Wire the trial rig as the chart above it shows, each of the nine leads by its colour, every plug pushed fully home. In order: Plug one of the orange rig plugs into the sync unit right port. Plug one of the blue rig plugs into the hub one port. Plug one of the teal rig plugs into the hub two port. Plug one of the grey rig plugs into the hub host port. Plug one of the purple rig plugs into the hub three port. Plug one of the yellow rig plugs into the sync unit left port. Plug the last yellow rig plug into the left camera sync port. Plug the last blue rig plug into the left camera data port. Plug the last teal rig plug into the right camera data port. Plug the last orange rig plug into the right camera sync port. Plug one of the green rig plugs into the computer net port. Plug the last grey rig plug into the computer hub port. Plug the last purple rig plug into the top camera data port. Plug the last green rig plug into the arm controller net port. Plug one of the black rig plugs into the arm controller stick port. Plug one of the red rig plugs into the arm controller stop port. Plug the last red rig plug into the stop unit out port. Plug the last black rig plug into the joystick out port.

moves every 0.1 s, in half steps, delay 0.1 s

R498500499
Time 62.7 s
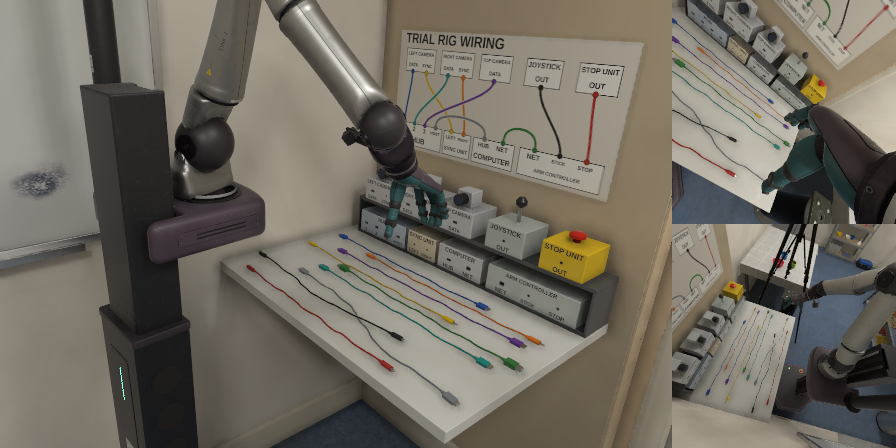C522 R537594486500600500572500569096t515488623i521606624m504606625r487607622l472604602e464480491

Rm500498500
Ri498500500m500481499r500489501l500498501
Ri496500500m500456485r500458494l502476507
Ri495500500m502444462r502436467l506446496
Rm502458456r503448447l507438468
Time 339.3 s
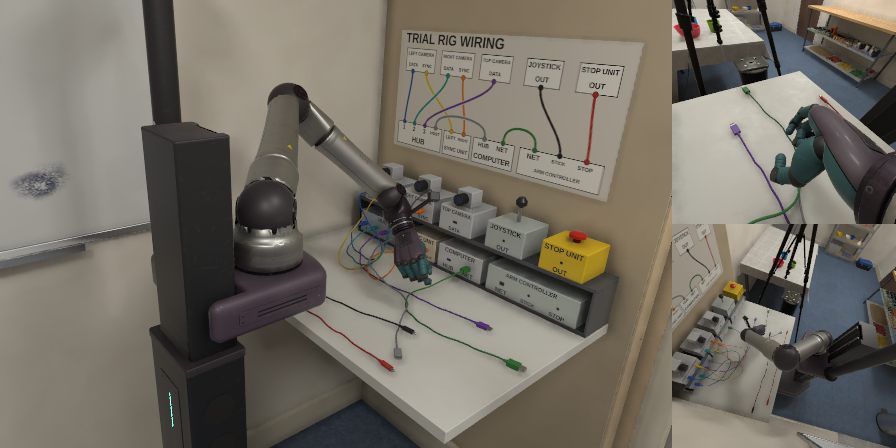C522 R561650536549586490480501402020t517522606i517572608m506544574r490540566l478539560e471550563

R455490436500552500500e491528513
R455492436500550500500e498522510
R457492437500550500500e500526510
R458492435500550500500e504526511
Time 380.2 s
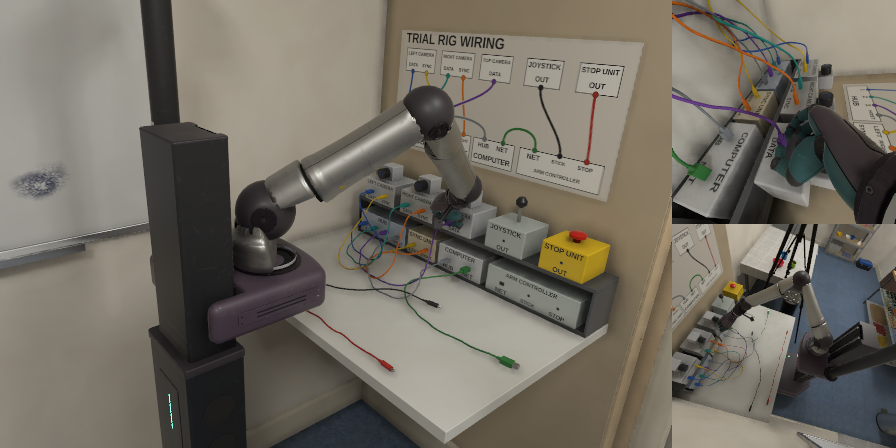C522 R584633592550574545437496578005t522534606i518561608m507546562r490543556l479542550e541541489

hold
hold
R520500504500510502500
R519500506500516502500
R519500506500518502500
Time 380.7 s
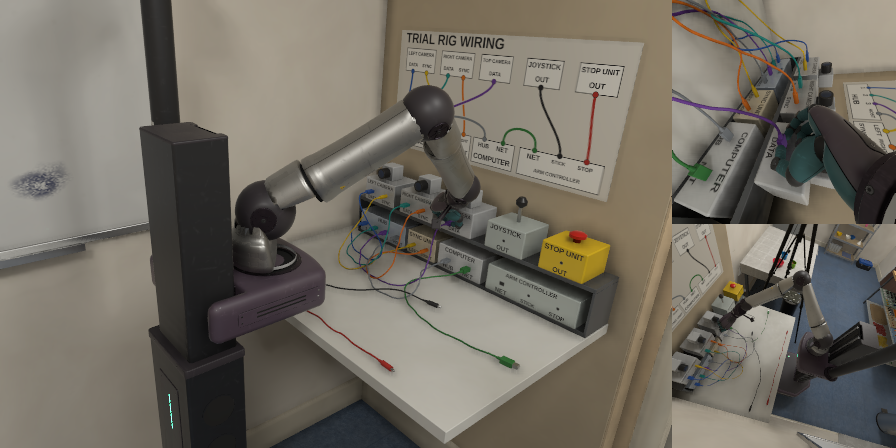C522 R584633592551574544439496579005t522534606i518561608m507546562r490543556l479542550e541541489

R522500504500510502500
R524500501500492502500
R527500497500478502500e505510517
R527500497498478502500e505510517
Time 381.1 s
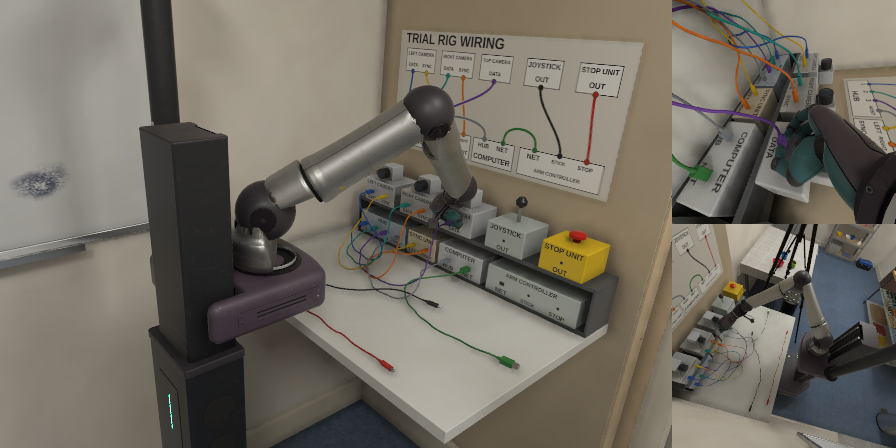C522 R584633592552574543440496580005t521534606i518561608m507546562r490543556l479542550e541541488

Re506510513
R522500502500502502500
R520500504500514502500
R520500504500516500500
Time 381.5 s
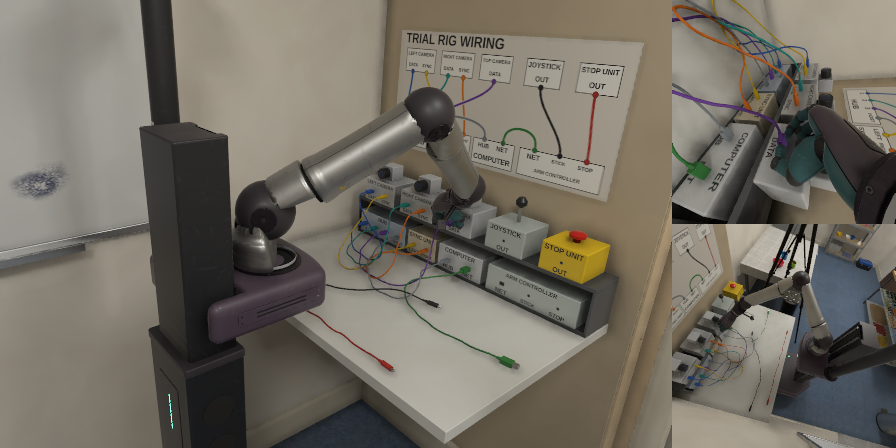C522 R584633591548574547434496575004t522534606i518561608m507546562r490543556l479542550e542542489

hold
hold
hold
hold
R522500504500510502500
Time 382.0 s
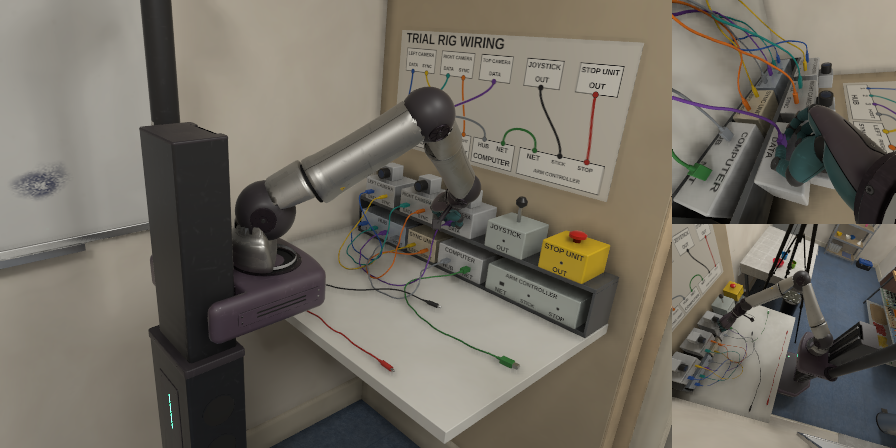C522 R584633591551574544438496578004t522534606i518561608m507546562r490543556l479542550e542542488

R521500506500518502500
hold
R522500504500510502500
R524500501500492502500
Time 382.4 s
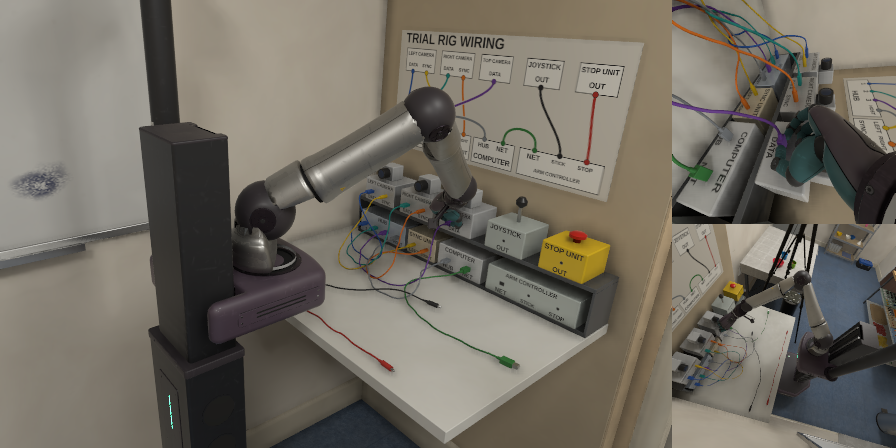C522 R584633592553574542442496581005t521534606i518561608m507546562r490543556l479542550e542542487

R527500497498478502500
R527500497498478502500
hold
R522500502500504502500
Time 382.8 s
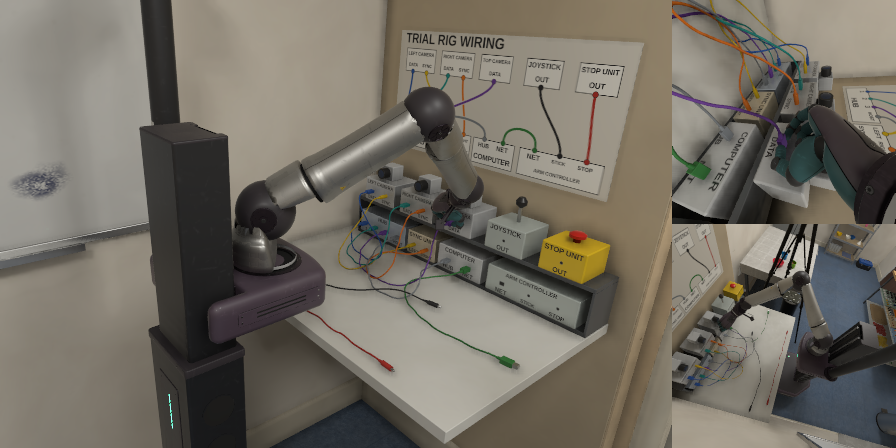C522 R584633591549574547434496575004t522534606i518561608m507546562r490543556l479542550e542542489

R520500504500514502500
R520500504500516502500
hold
hold
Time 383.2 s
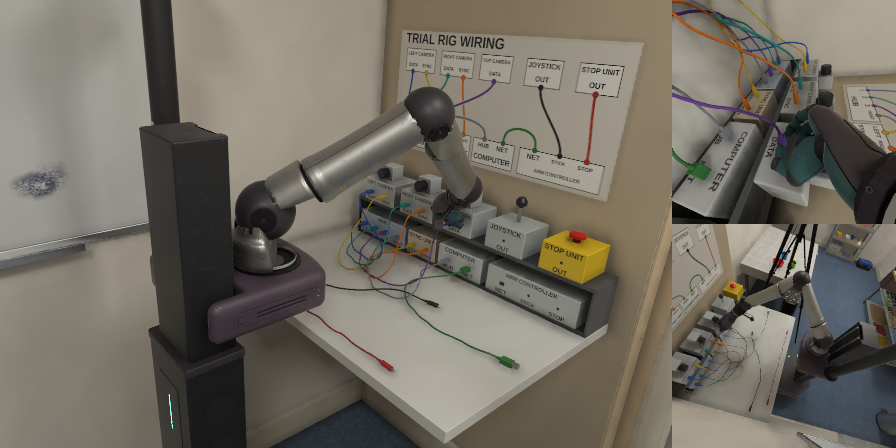C522 R584633592551573545437496577005t521534606i518561608m507546562r490543556l479542550e542542488

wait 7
R514500501
R506500499t500518490i504481489
R498500500t499506497i501493497
R494498499t500499500i500501500
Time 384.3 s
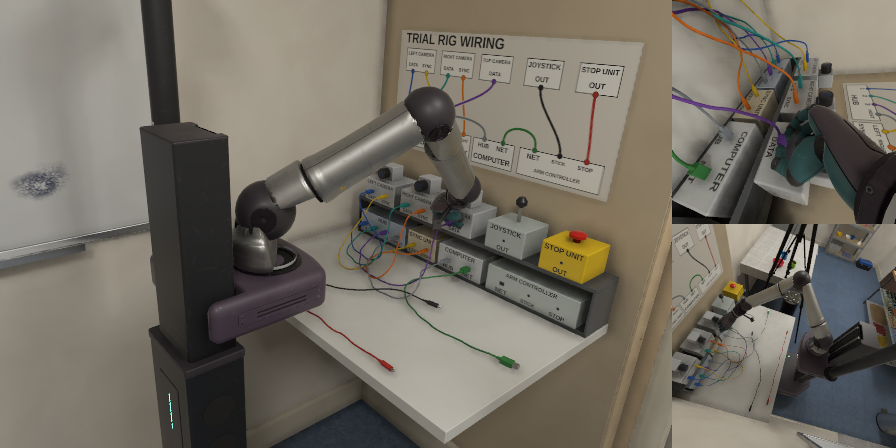C522 R584633592551573545438496578005t521534606i518561608m507546562r490543556l479542550e541541488

R494498499t501496501i500503500
R494498497t501495501i500505500
hold
Rt500499499
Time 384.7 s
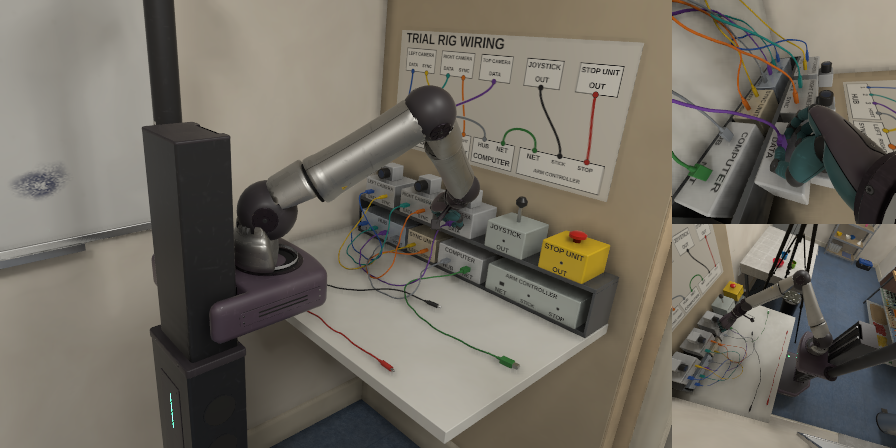C522 R584633591551574544439496579009t522530607i518564608m507546562r490543556l478542550e541541488

R495500495498498498500
R492502490497498493500
R492504488498496491500t499500500m500499503r500499502l501499502
R492502488498498491500t497499500m500499506r500499504l500499502
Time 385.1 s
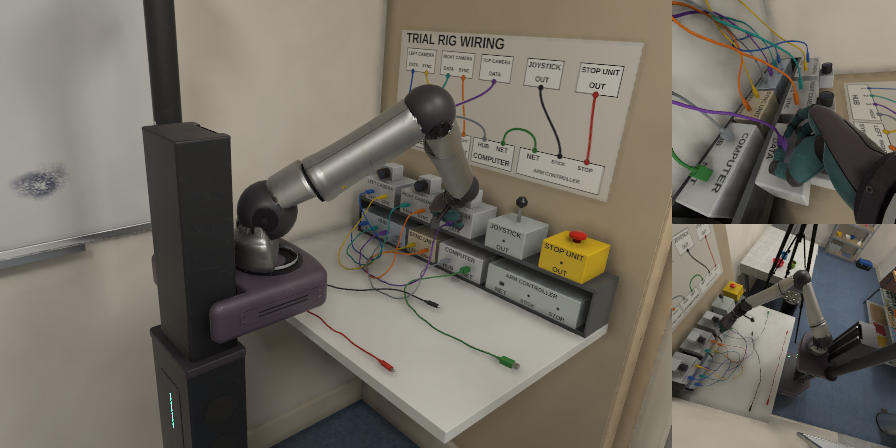C522 R583633591552574544438497579012t522529606i518566608m507546562r490543556l478542551e541540487

R495502493499498494500r500497505l501498506
R497500495t497500500m500500506r500498506l500499503
Rt498500500m500500506r500500504l501498504
Rr500500504l500498503
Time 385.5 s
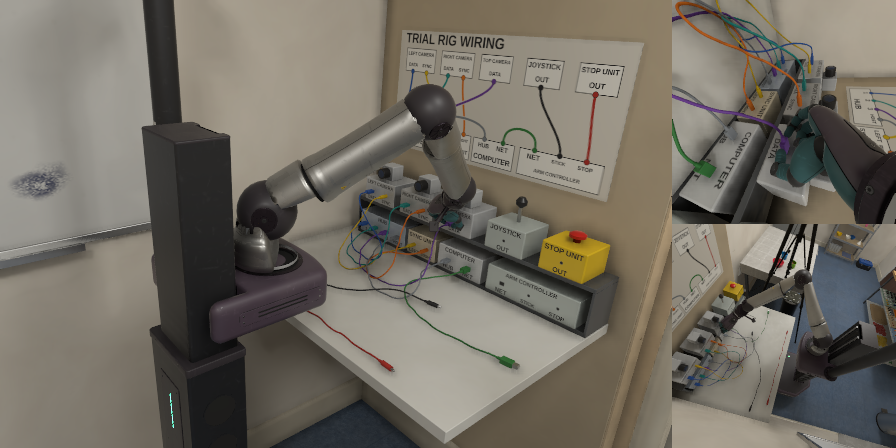C522 R583633590554572544437500578012t519528606i518566608m507544569r490540561l479540555e541540486

Rm500499503
Rl500500502
Rr500500501
hold
Rt500505500i500494499m499500501l500501501
hold
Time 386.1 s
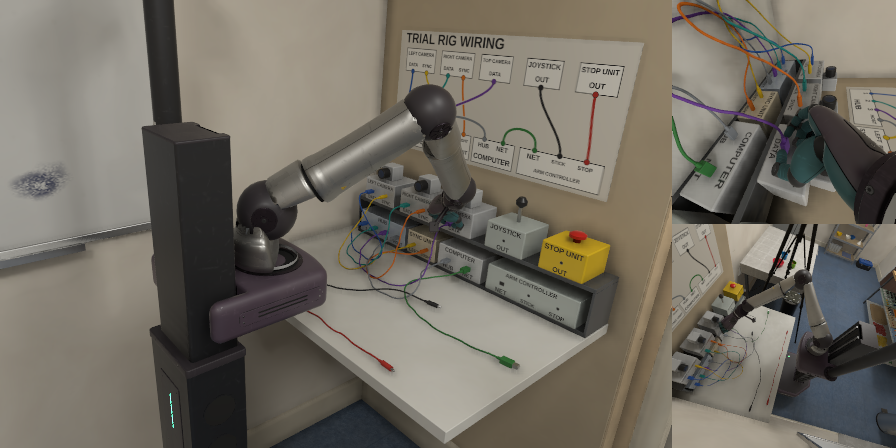C522 R583634590554572544437500578011t518529606i518566608m507543574r490540566l479539559e541540486

Ri500495500
Rt500501500i500501500
Rt501506497i502492496m500500499r500500499l500500499
Rt502514492i504484490m500500497r500500497l500500497
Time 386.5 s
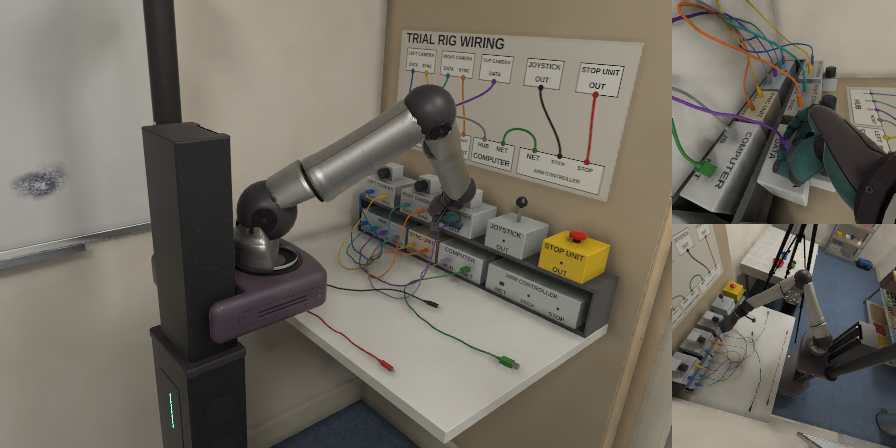C522 R583633590554572544437500578005t517532607i518562608m506543574r490540566l479539560e541540486

Rt503521487i505478485l501500497
Rm500500497r500500497
R498498498t503522487i505477485m500500497r500500497l501501498
Rm500500497l501500498
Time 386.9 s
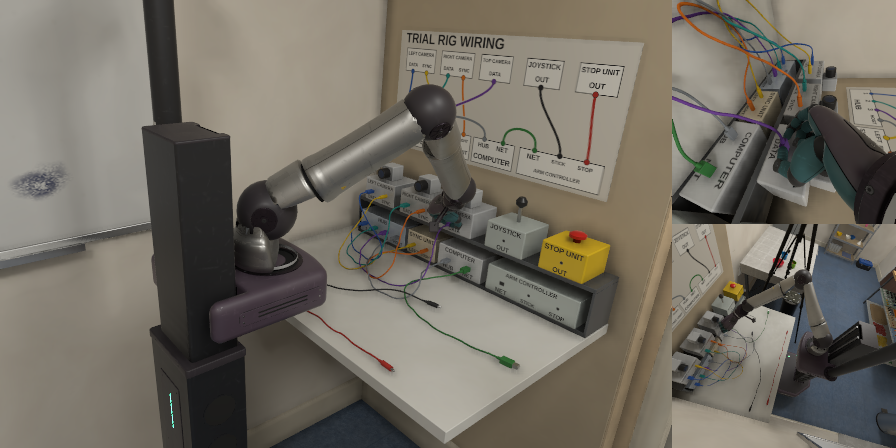C522 R583633590554572544437500578004t518533606i518561608m506543570r491540562l479540556e541540486

Rm500500497r500500497l500500498
Rm500500497r500500497l500500498
hold
Rt503522486m501500497r499501498l500501498
hold
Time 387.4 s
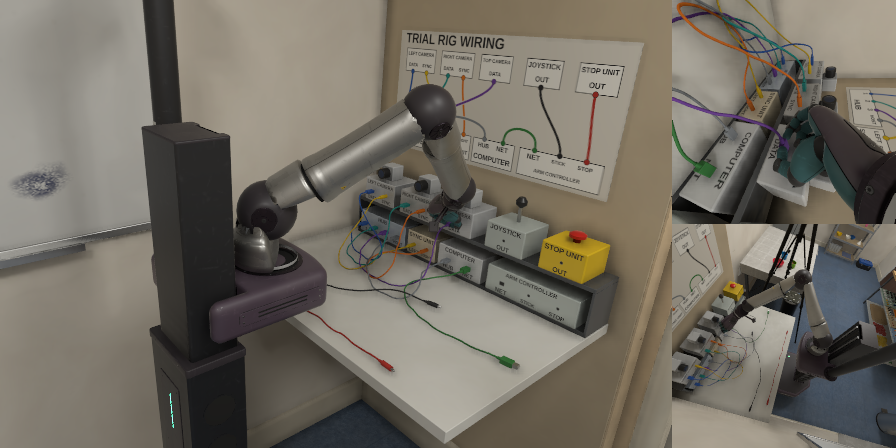C522 R583633590554572544437500578004t518533607i518561608m506543566r491540558l479540553e541540486

hold
R500498502500508500500m500501498r500501499l500501498
R501498504500514500500
R503498505500514500500
R507498505500506500500t502522486m500501499r500501499
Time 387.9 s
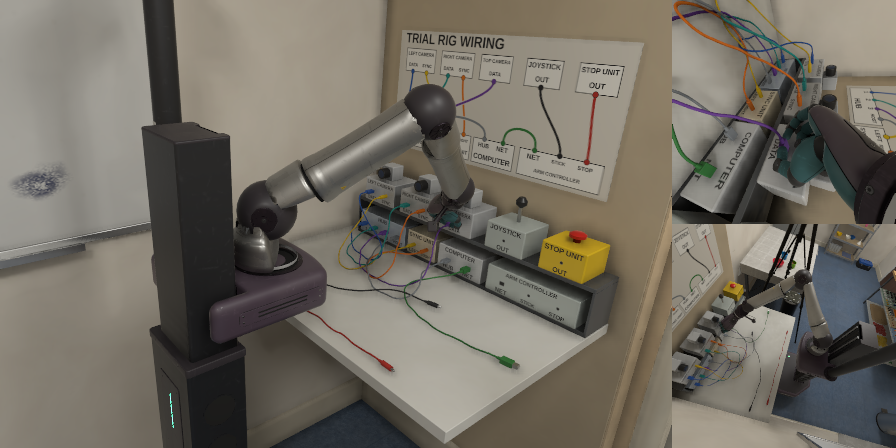C522 R582633590555572542439500579004t518534606i518561608m507544563r490541557l478542551e541540486

R514498503500490500500
R518498500500476498500e506510513
R520498500500476498500
R518500500
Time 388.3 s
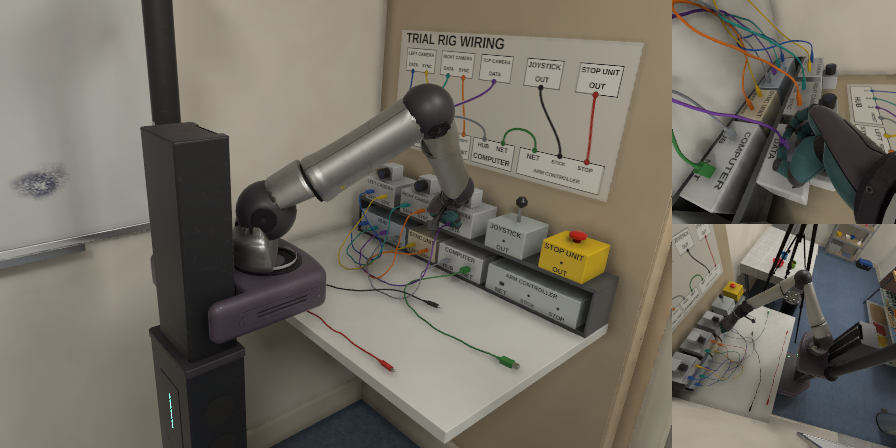C522 R583633590554572543437500578004t519534606i519561608m507545562r490542556l478542551e541540487

R518500503500500500500
R517500507500512500500
R515500507500514500500
R515500505
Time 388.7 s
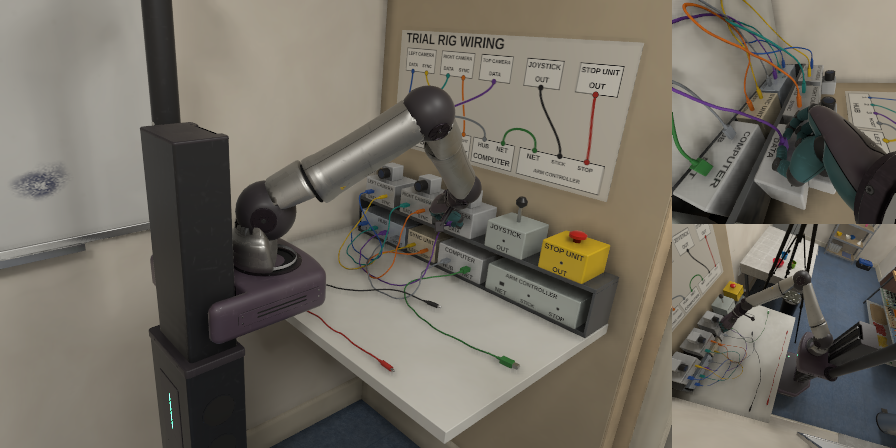C522 R584633591552572546434500575004t520534606i519561608m507545562r490542556l478542551e541541488

hold
hold
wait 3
R513500505
hold
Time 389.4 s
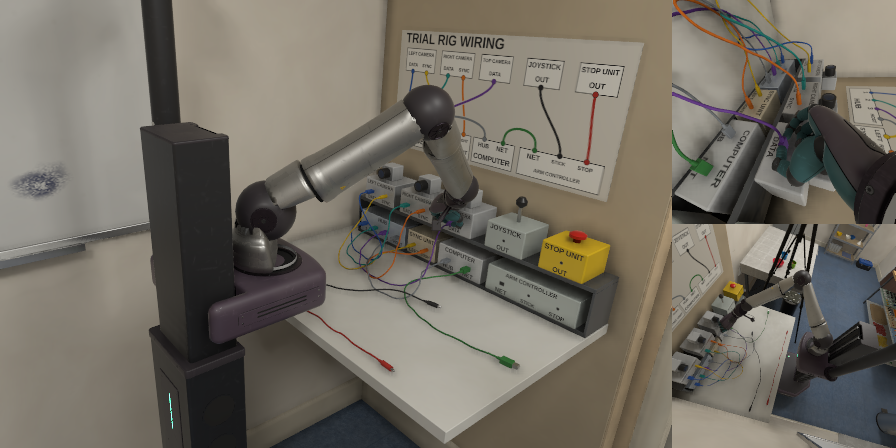C522 R584633591553572544437500577004t520534606i519561608m507545562r490542556l478542551e541541488

R515500505
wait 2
R509500504
R504498501t500517491i503482489r500501500
R498498500t500506497i501493497
R494498499t500499500i500501500r500499500
Rt500496501i500503500r500499500
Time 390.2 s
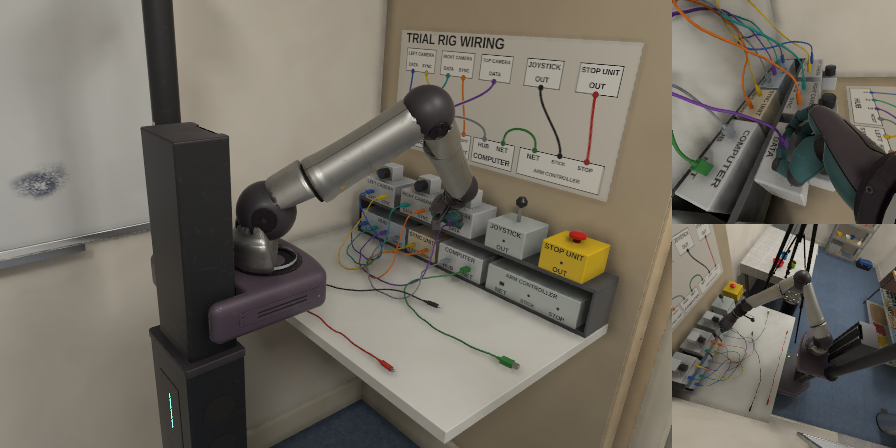C522 R584633591554572544437500577004t520534606i519561608m507545562r490543556l478542551e541540488

Rt500495501i500505500
R496496499
R494494497t499499499i499502500m500499502r500500502l500499501
R491488492m500499507r500500504l500499503
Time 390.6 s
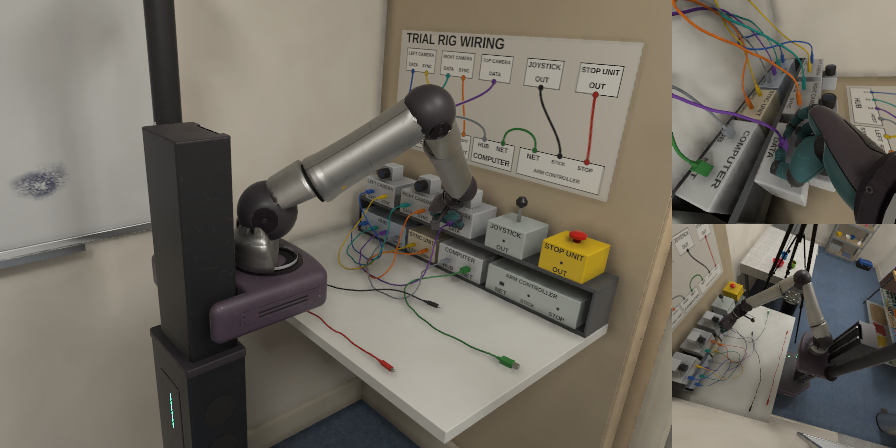C522 R584633591554572544437500578011t520529607i519565608m507545562r490542556l478542551e541540487

R485478485t498500500m500499508r500499503l501498506
R477468473500502500500m500499507r500499506
R472460458500506500500m499500505l500499502
R477464430500518500500r500499504l500500502
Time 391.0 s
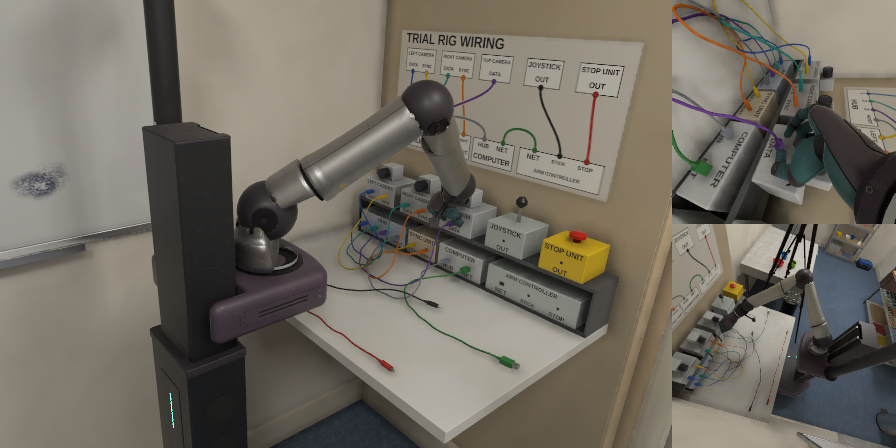C522 R582630589554572544437500578011t518529606i518566608m507544570r490541561l479540556e539538485

R485472409500526500500m500500502e471472411
R491484421500524500500r500500502l501499502e481486423
Rm500500501l500500502
Rl500500502
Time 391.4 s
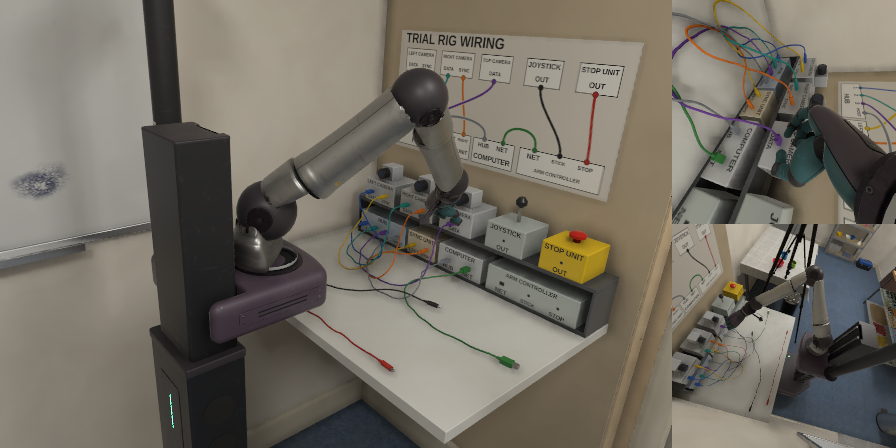C522 R579626577559572537446500584011t518528607i518566608m506543573r490540565l479539558e534532474

hold
hold
R498498498
hold
Re493490513
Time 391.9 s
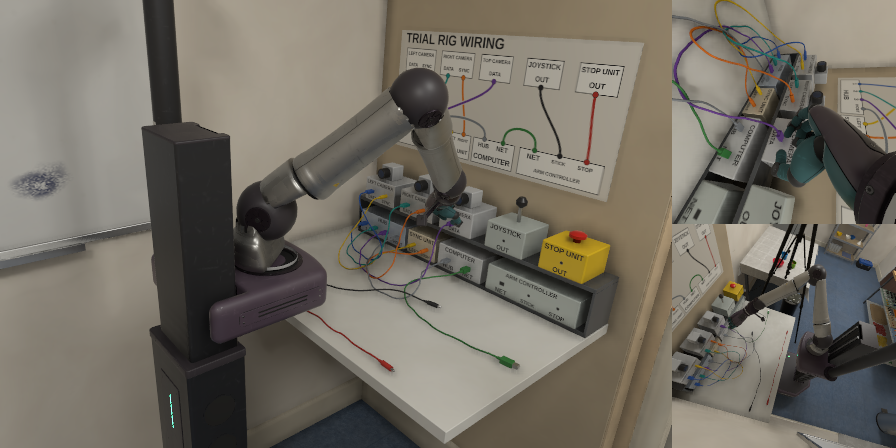C522 R579625575559572536448500586011t518528607i518566608m506543574r490540566l478539560e533532471

Re487480526
Re480472541
Re474466550
Re470464557
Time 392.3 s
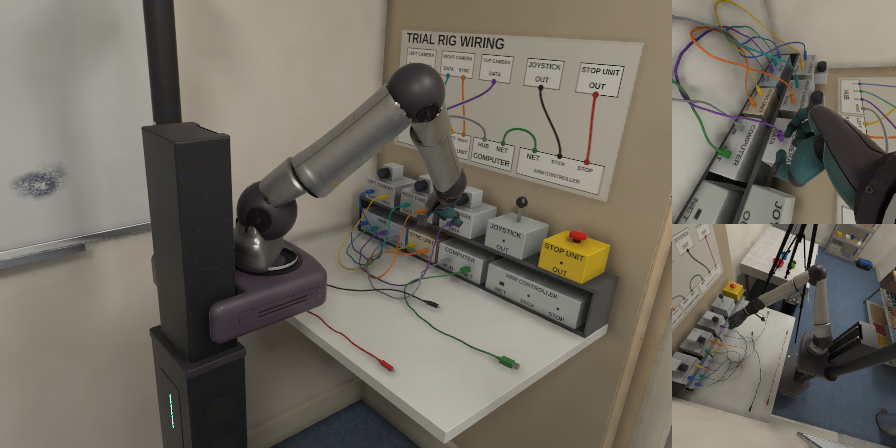C522 R579625575559572536448500586011t518528607i518566608m506543574r490540566l478539560e532530474

Re465464564
Re464466570
Re461468574
Re461472576
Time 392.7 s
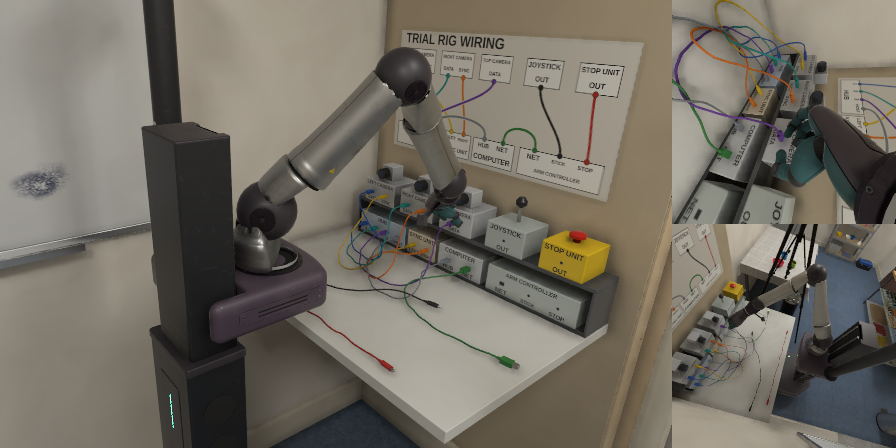C522 R579626575559572536448500586011t518528607i518566608m506543574r490540566l478539560e527524484

Re461476574
hold
hold
hold
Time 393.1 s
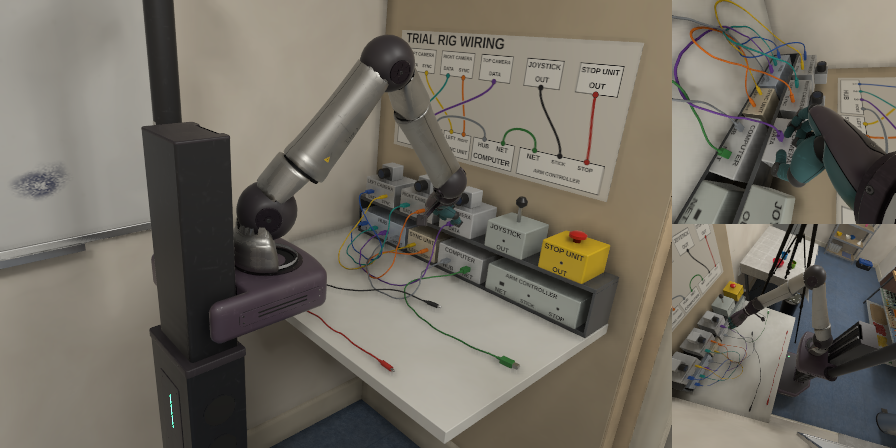C522 R579625575559572536448500586011t518528607i518566608m506543574r490540566l478539560e521520495

hold
hold
R506508460500516500500
R515516422500532500500t499497500i499503500
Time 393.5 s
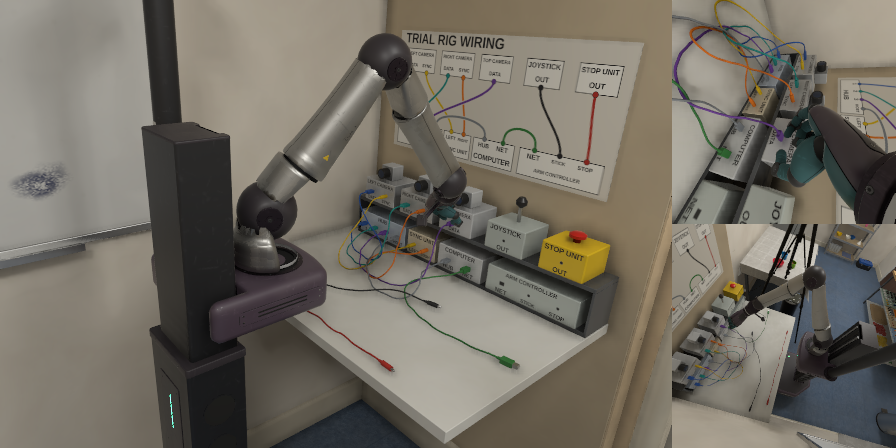C522 R579625575559572536448500586011t518528607i518566608m506543574r490540566l478539560e521520496

R522524388500544500500
R524526376500548500500
R525528372500550500500
R527528373498550500500
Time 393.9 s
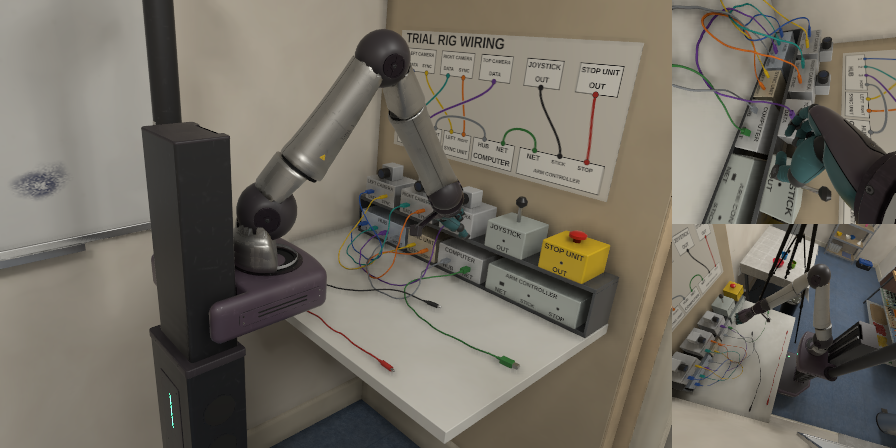C522 R583629558566572522469499595015t517526607i517569608m506544574r490540566l478539560e519518491

R527528373498550500500
R527528373498550500500
R527528375500550500500
R527526375500550498500
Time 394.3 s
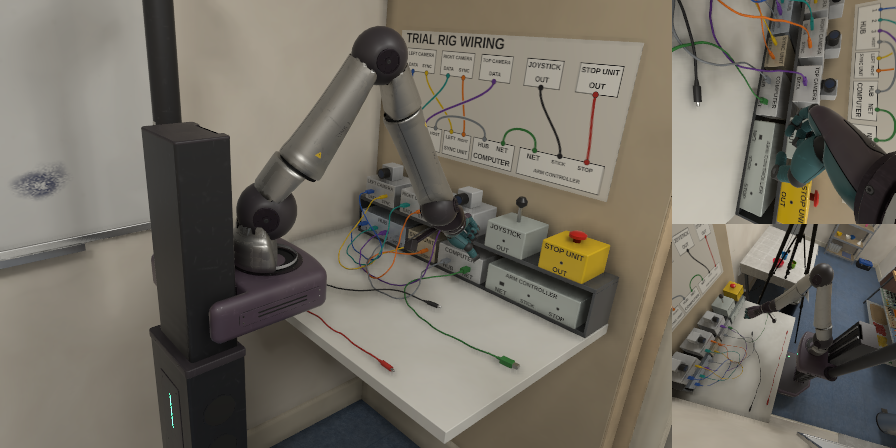C522 R587634538569572503496500600015t517526607i517569608m506544574r490540566l478539560e518517489

R529528375500550498500
R529528373498550500500
R529528373498550500500
R529526373498550500500
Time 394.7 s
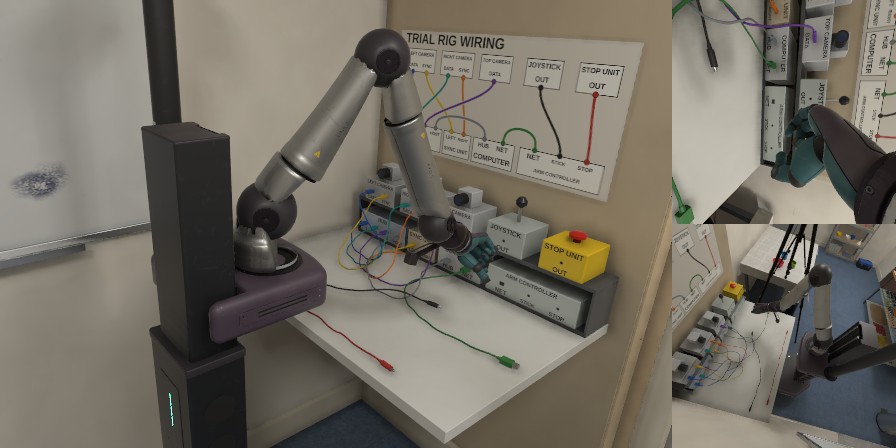C522 R592638517568572485523499597015t517526607i517569608m506544574r490540566l478539560e519518489

R529528375498550500500
R528532377500550500500
R527546385500546500500
R523562394500542500500
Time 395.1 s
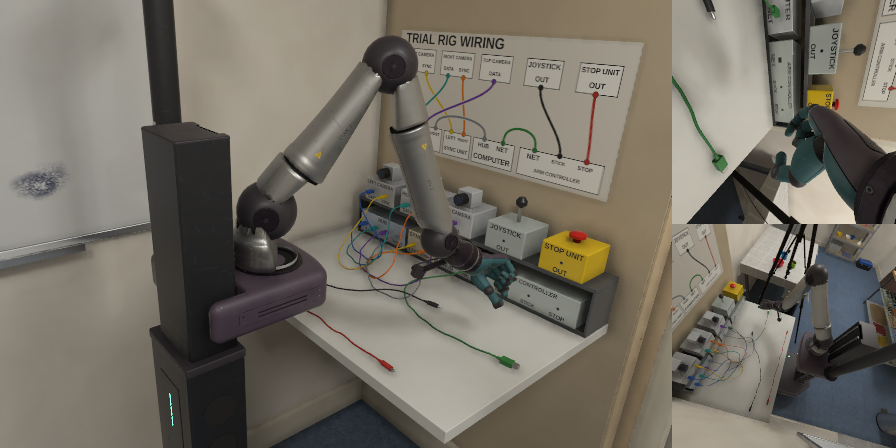C522 R596643497561572467548500588015t517526607i517569608m506544574r490540566l478539560e522521490

R517572422498532498500
R510574451498520498500
R505564476
R500550488
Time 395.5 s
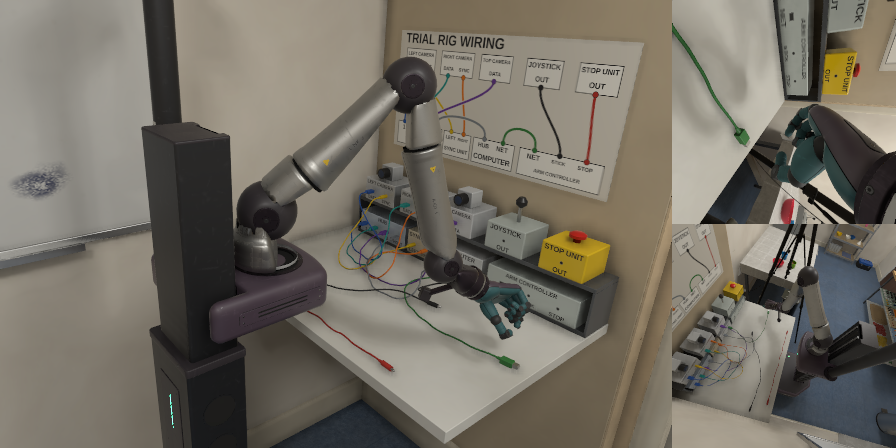C522 R599654485554572457562500578015t517526607i517569608m506544574r490540566l478539560e532529490

R499532494500502500500
hold
R498506500
hold
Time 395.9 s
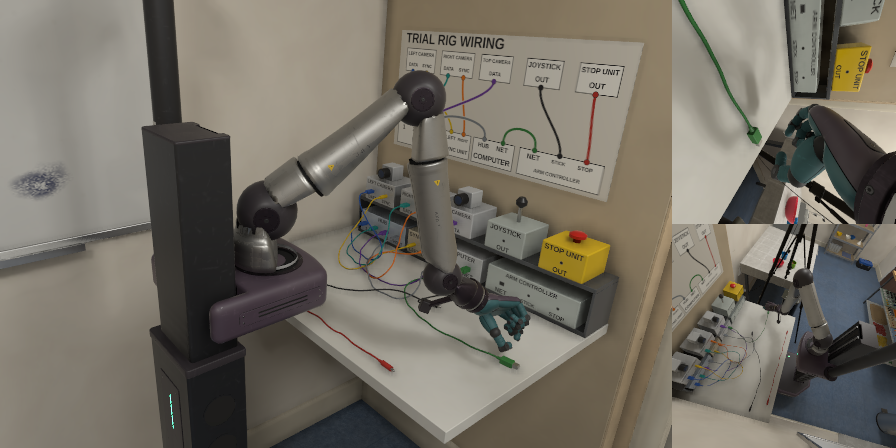C522 R599660483554572456563500578015t517526607i517569608m506544574r490540566l478539560e537535491

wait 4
R498498502
hold
hold
hold
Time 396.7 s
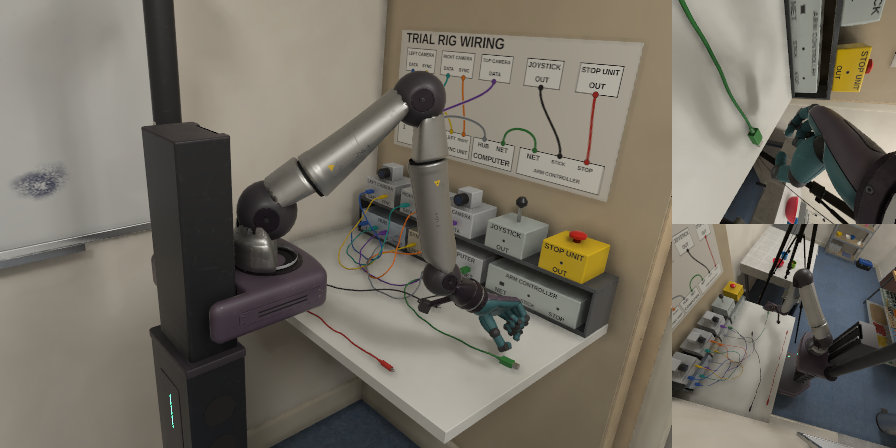C522 R599660484554572456563500578015t517526607i517569608m506544574r490540566l478539560e537535491

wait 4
R495514503500502500500
R491530506500504500500
R488546510500506500500
R488552510500506500500
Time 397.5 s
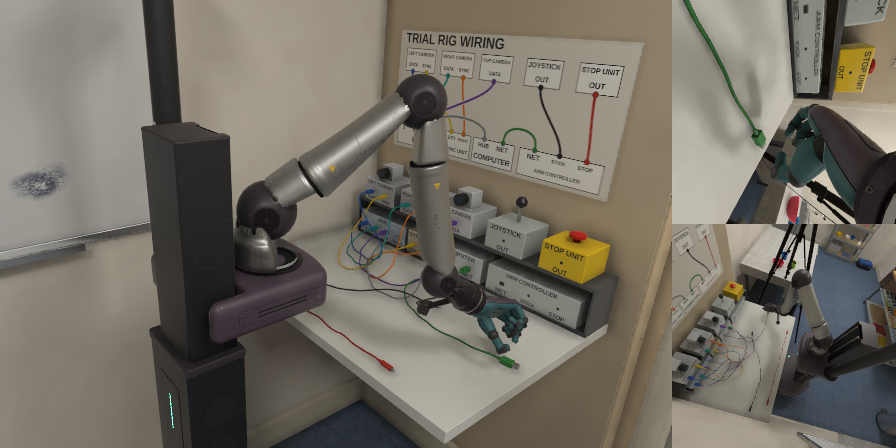C522 R598662484553572456564500577015t517526607i517569608m506544574r490540566l478539560e538536492

R490548508
R493542505498504500500
R495532503
R498524502
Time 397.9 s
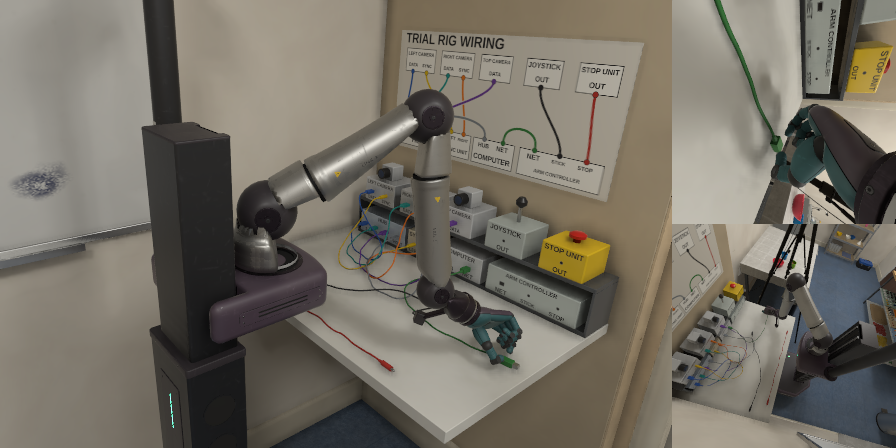C522 R597670486552572454566500575015t517526607i517569608m506544574r490540566l478539560e542543495

R498516500
R498512500
R498508500
hold
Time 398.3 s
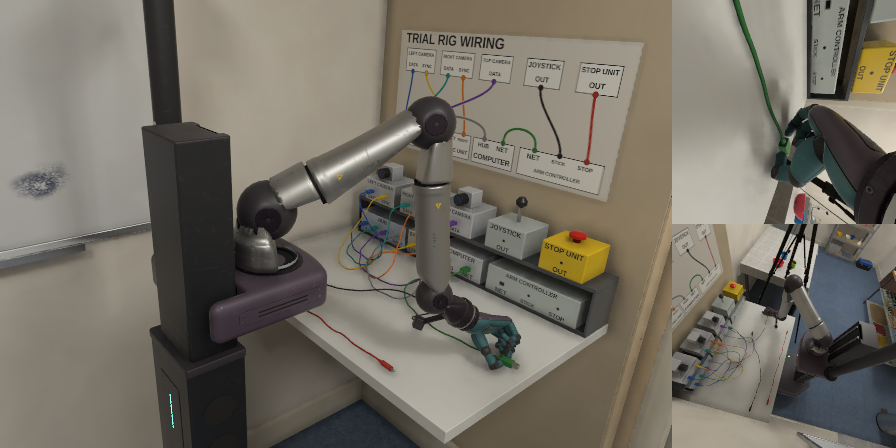C522 R597673486552572454566500575015t517526607i517569608m506544574r490540566l478539560e544547497

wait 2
R498502500t501505500i501495500
hold
Ri501495500
Ri501495500
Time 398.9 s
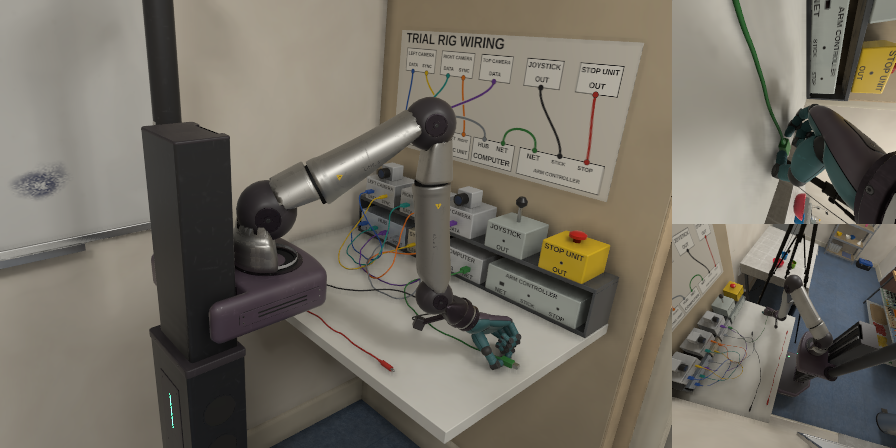C522 R597673486552572454566500575011t517529606i517566608m506544574r490540566l478539560e544547497

Ri500495500
R496502497t500497500i500495500
Rt500496500i500495500
Ri501495500
